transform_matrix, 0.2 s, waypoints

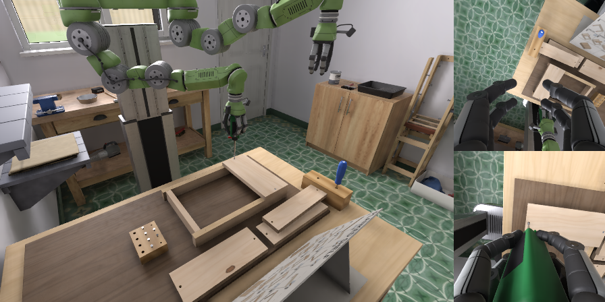R 402 254 225, 1 -2 -100, 98 17 1, 19, tips 20 -17 144, 18 18 146, -18 16 145, -18 -17 145. L 631 466 515, 0 0 -100, 42 -91 0, 42, tips 18 29 147, 18 -29 147, -18 -29 146, -18 28 146. Base. Camera 1180 -305 700, -71 47 -52, 56 83 -1
right matrix: -0.174 0.985 0.015 0.402 0.985 0.175 -0.015 0.254 -0.018 0.012 -1.000 0.225; gripper: 0.019; thumb: 0.020 -0.017 0.144; index: 0.018 0.018 0.146; middle: -0.018 0.016 0.145; ring: -0.018 -0.017 0.145
left matrix: 0.908 0.420 0.001 0.631 0.420 -0.908 -0.001 0.466 0.001 0.002 -1.000 0.515; gripper: 0.042; thumb: 0.018 0.029 0.147; index: 0.018 -0.029 0.147; middle: -0.018 -0.029 0.146; ring: -0.018 0.028 0.146
base: 0.000 0.000 0.000

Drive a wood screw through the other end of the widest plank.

right matrix: -0.175 0.984 0.014 0.402 0.984 0.175 -0.013 0.254 -0.015 0.012 -1.000 0.225; gripper: 0.004; thumb: 0.019 0.020 0.121; index: 0.018 -0.035 0.103; middle: -0.018 -0.034 0.103; ring: -0.014 0.035 0.103
left matrix: 0.908 0.420 0.001 0.631 0.420 -0.908 -0.001 0.466 0.001 0.001 -1.000 0.515; ring: -0.018 0.029 0.146
